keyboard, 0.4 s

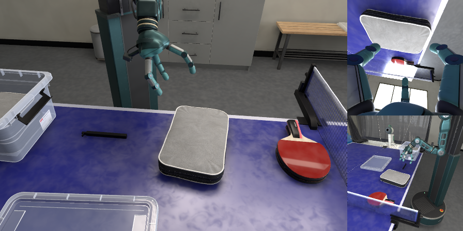R -6 390 664, 47 86 -20, 56 -11 82, 121, tips 0 -69 153, 59 34 153, -59 34 153. Camera 601, 0 63 78, 100 0 0

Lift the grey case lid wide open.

> f38
